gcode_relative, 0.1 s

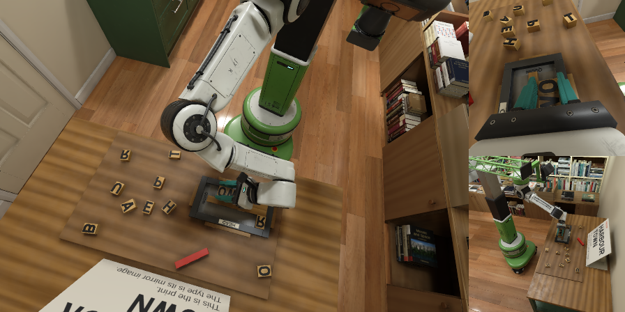R 689 56 50, 20 -78 -59, -97 -25 0, 41. Base. Camera 862 155 794, -38 -16 -91, -49 87 6

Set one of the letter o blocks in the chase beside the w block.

G91 G1 X0.0 Y0.0 Z0.0 A0.0 B0.0 C0.0 S55.8
